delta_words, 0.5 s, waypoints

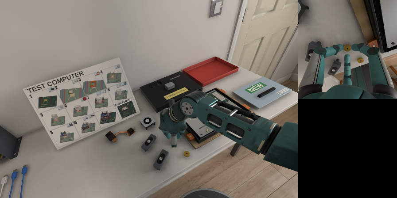R 32 528 327, 0 100 0, 83 0 -56, 26, tips 0 -21 152, 18 11 152, -19 11 152. Base. Camera 559, -9 67 74, 99 13 0

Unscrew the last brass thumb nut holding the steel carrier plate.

R right 7 up 37 away 18 tipaway 0 close 21t500512496i485492493m515491493 B500500500
